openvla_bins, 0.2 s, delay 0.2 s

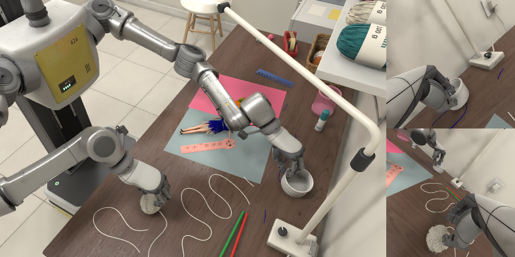R -111 185 825, 0 66 76, 95 24 -21, 32, tips 14 23 133, 24 70 134, 6 72 134, -11 69 131. L 298 135 914, 20 77 61, -72 -30 63, 2, tips 17 -40 134, 25 -58 136, 6 -59 135, -11 -46 60. Camera 833, 0 -65 -76

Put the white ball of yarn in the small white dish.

130 128 127 127 129 127 59 129 133 128 127 123 128 128 124 128 128 124 128 128 129 128 128 128 128 0 128 128 128 128 128 128 128 128 127 128 128 128
